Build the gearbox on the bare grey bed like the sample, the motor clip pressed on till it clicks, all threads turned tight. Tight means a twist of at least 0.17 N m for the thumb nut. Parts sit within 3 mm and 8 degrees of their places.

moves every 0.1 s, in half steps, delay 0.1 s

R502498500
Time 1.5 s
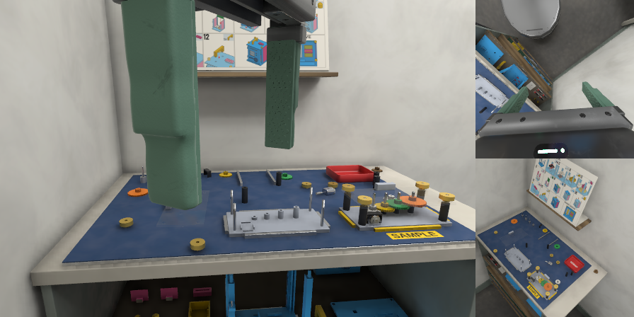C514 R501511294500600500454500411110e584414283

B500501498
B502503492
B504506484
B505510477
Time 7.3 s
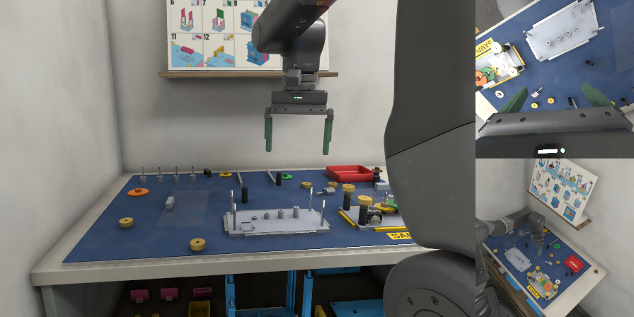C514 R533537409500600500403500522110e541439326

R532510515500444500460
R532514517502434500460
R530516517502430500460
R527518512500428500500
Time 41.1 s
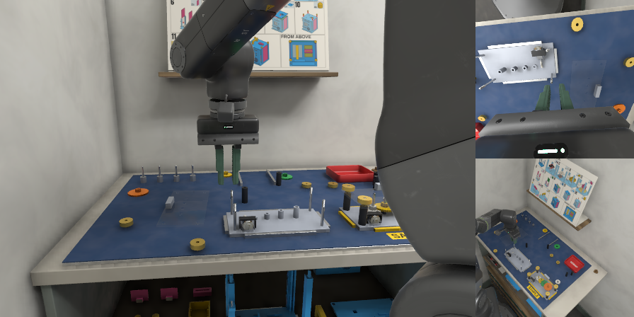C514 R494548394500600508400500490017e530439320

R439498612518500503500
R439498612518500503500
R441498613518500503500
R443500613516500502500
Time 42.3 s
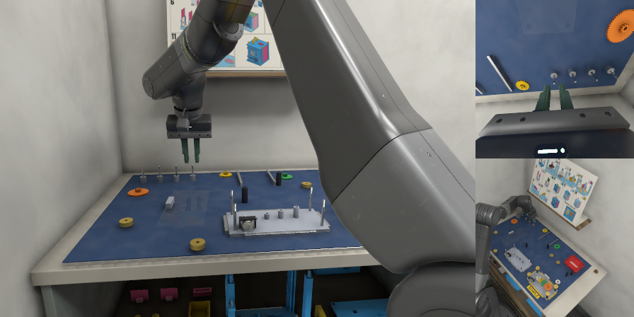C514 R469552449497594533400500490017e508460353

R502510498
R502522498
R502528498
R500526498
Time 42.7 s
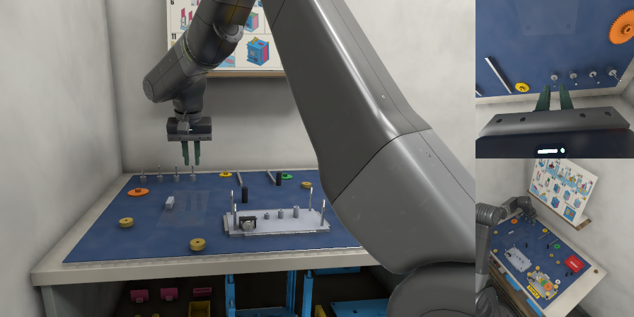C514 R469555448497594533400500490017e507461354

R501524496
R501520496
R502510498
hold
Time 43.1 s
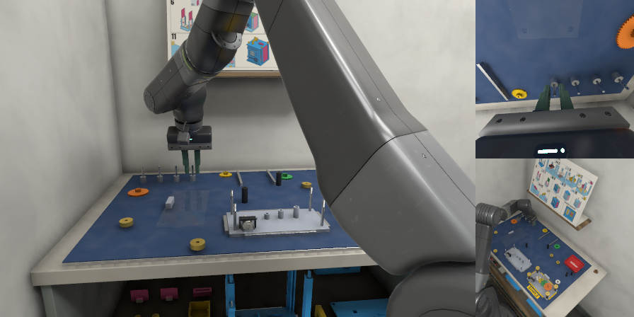C514 R469560448497594533400500490017e506462355

hold
R500498498500500502483
hold
hold
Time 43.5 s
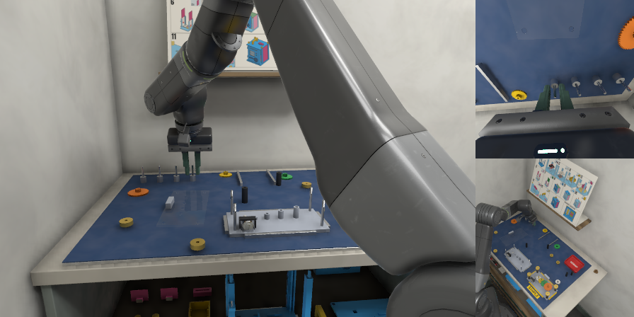C514 R469561448497594533400500490017e506462355

hold
hold
hold
R500488498
R500478498
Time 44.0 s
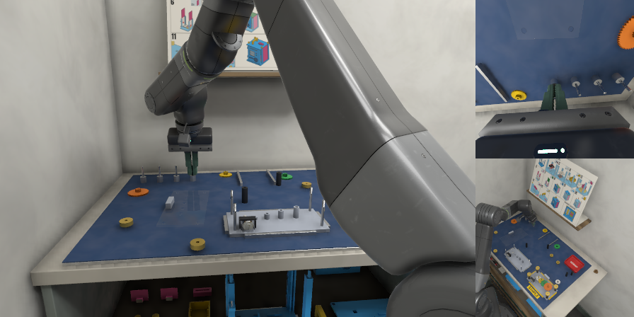C514 R469561448496594533400499490003e506462355

R500472498
R501472494
R504470476
R509468453
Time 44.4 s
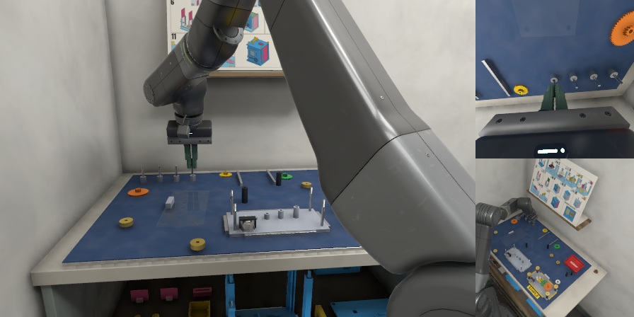C514 R469555448496594533400499490003e507461354

R523470427
R542478407
R557486401
R563490402
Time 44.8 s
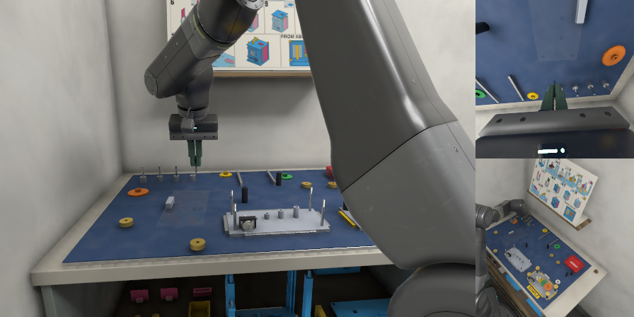C514 R475550431496594534400499490003e514451342

R567492403
R569494403
R569494405
R569494405
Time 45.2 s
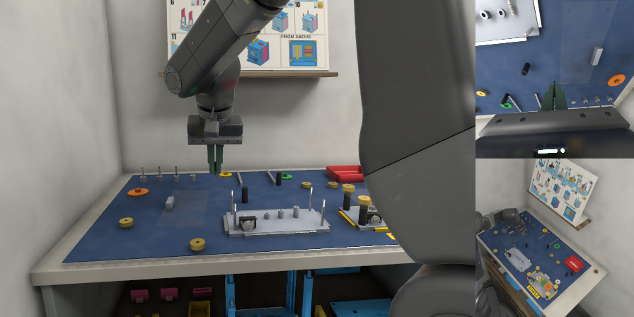C514 R489549411496594534400499490003e526442326

R566494407
R564498408
R556512421
R546528438
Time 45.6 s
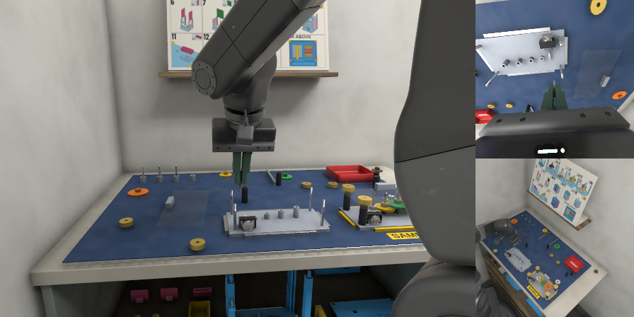C514 R503548391496594534400499490003e539436310

R528538464
R513536484
R503522494
hold
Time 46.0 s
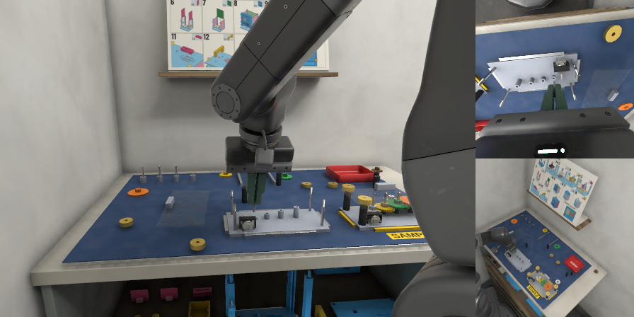C514 R508556384496594533400499490003e541436307

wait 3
R502500500
R502500502
hold
R500500502
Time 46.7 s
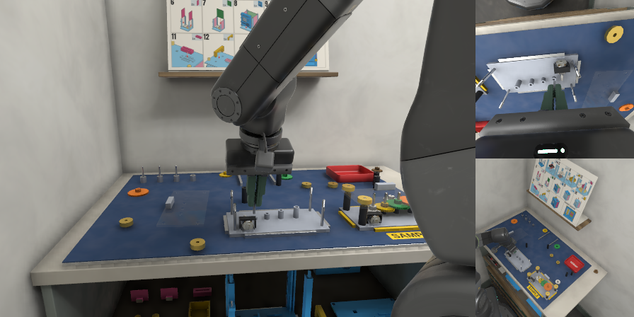C514 R508556384496594533400499490003e541436307

hold
hold
R502504500
R502508498
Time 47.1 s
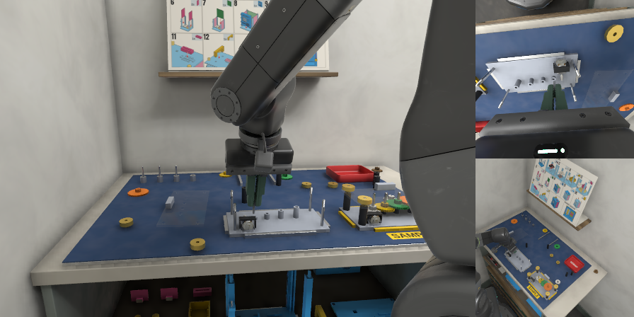C514 R508556384496594533400499490003e541436307

R502512498
R502514500
hold
R500504500
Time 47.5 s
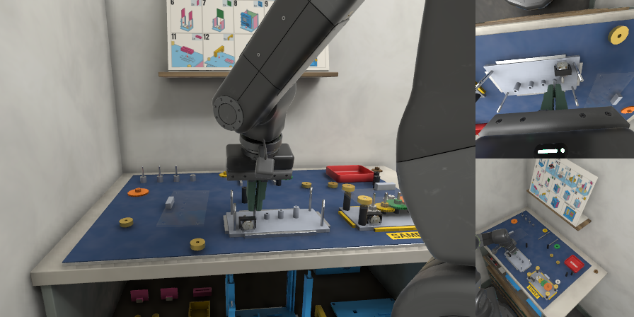C514 R508559384496594533400499490003e539436309

hold
hold
R500500500500500500510
hold
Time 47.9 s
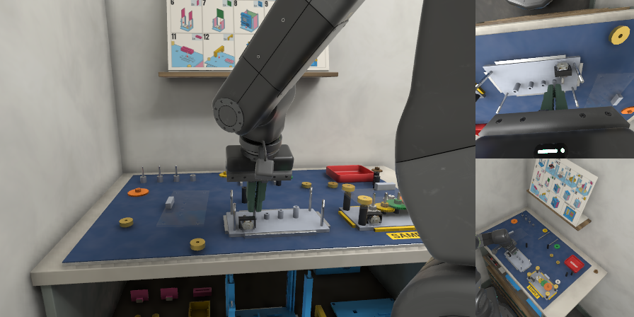C514 R508559384496594533400500490003e539436309

hold
hold
R502494498
R502482498
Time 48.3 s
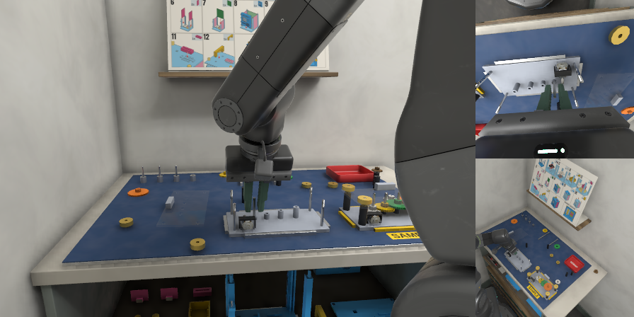C514 R508559384496594533400500490013e539436310

R502470500
R500462500
R488458514
R468456540
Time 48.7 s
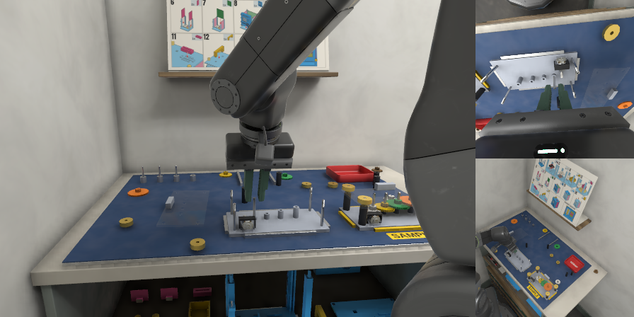C514 R508552384496594533400500490013e542436306

R448470567500500500504
R432488589
R423502600
R420506601
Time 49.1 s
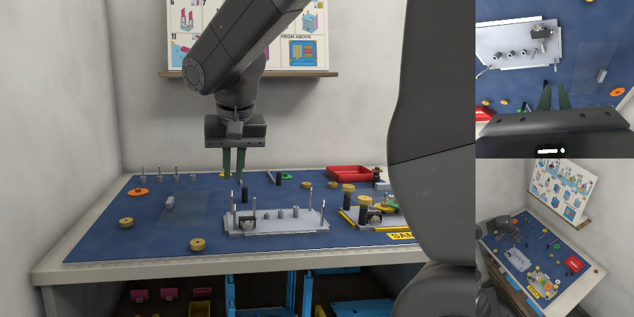C514 R496547400496594533400500490013e536437313

R421506599
R421506599
R421504597
R421504597
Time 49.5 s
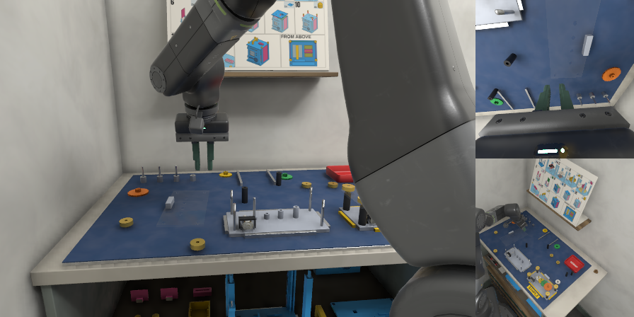C514 R478549422497594533400500490017e520445331

R423504596502500500500
R428506592
R441508574
R460512551
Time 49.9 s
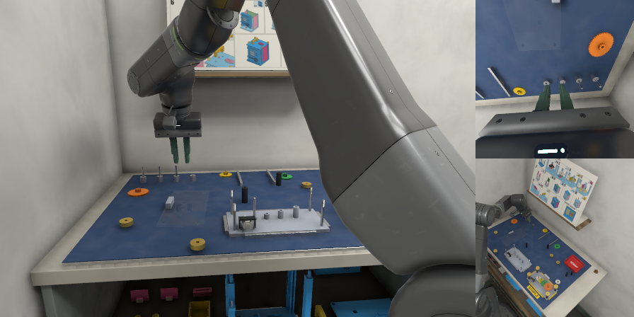C514 R462550442497594533400500491017e507457347

R480510527
R493504509
hold
hold
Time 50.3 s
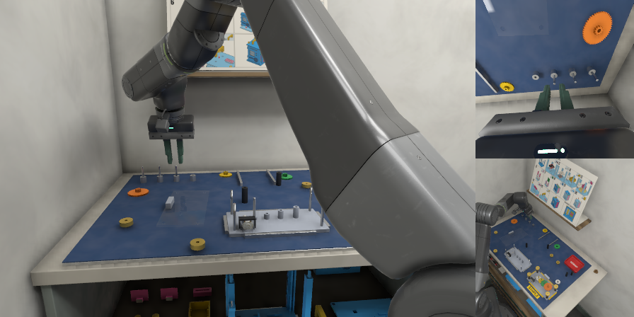C514 R458552448497594533400500491017e502463353

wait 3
R502496498
hold
R501496496
hold
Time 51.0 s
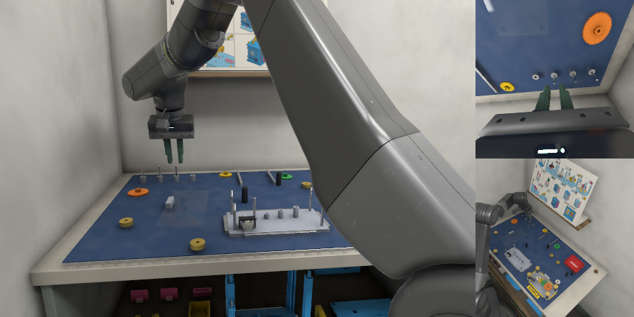C514 R458552448497594534400500490017e502463353

hold
R502510498
R502522498
R500528498
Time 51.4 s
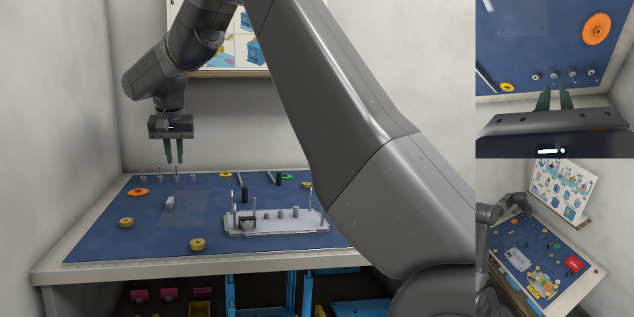C514 R458553447497594534400500490017e502463353

R501526496
R501524496
R502520498
hold
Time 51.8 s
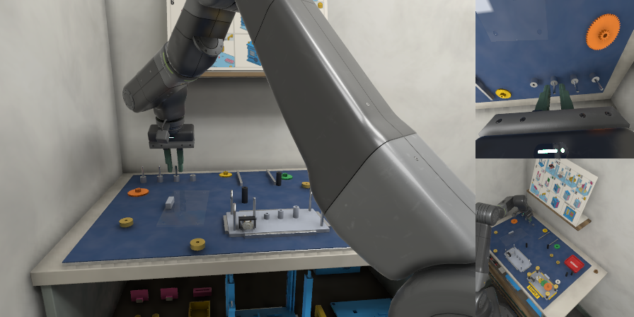C514 R457559447497594533400500491017e501465355

hold
hold
R500498498500500500483
hold
hold
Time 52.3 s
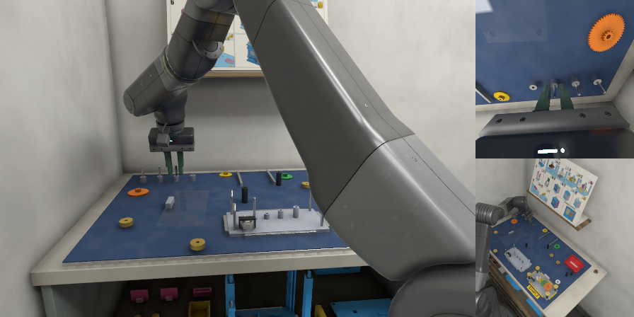C514 R457560447497594533400500490017e501466355

hold
hold
hold
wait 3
R500488498
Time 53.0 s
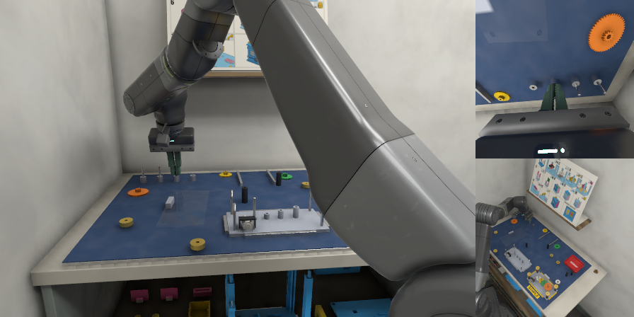C514 R458560447497594533400500491003e500466355

R500480498
R500472498
R505472495
R519472479
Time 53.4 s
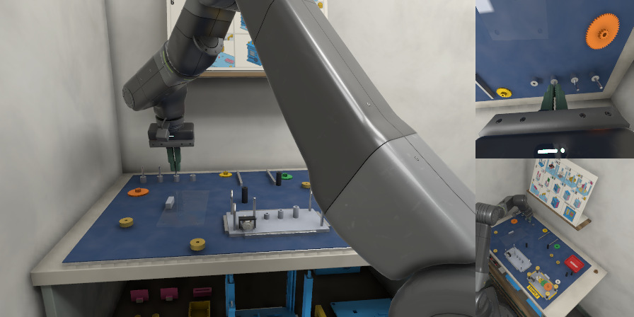C514 R458557447497594533400500491003e501465354

R536478459
R558482436
R573488420
R582490411
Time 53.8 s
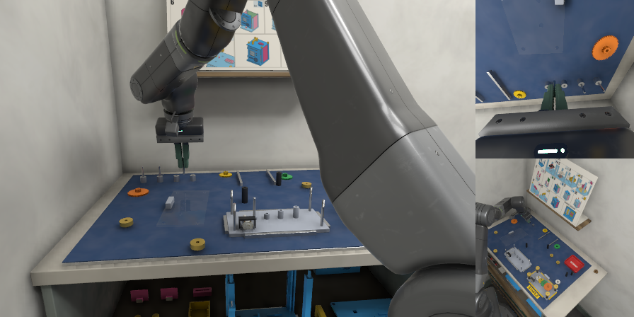C514 R467553437496594534400500490003e507457347

R582492409
R582494409
R582494411
R582492411
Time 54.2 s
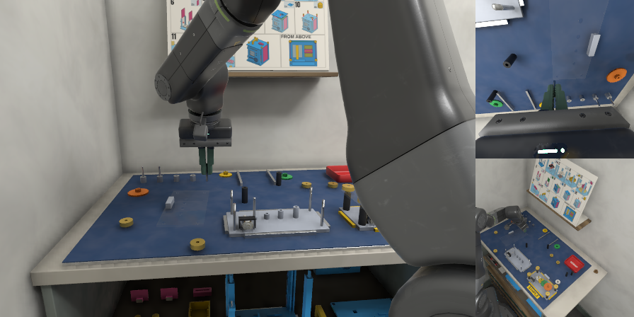C514 R484551418496594534400500490003e520445333

R582492411
R582494409
R582496411
R577500418
